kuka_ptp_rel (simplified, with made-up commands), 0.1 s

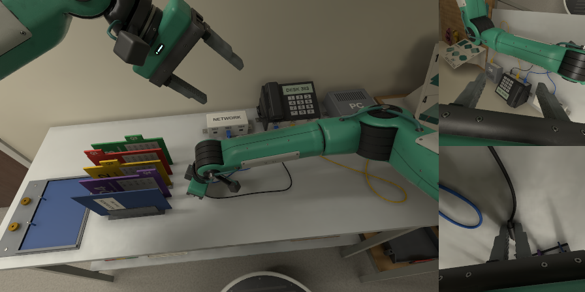R joints 69 -2 -98 85 -117 64 -158, 483 213 15, 10 29 -95, -94 33 0, 10. L joints 102 58 -81 118 126 -64 61, 484 124 416, 0 -70 -71, -1 71 -70, 79. Torso joints 612. Base. Camera 178 134 643, 59 -1 -80, -8 -100 -5

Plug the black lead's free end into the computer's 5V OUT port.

R: PTP_REL {A1 0.98, A2 1.24, A3 0.77, A4 2.10, A5 0.35, A6 1.16, A7 1.42}
R: GRIP(0.0)
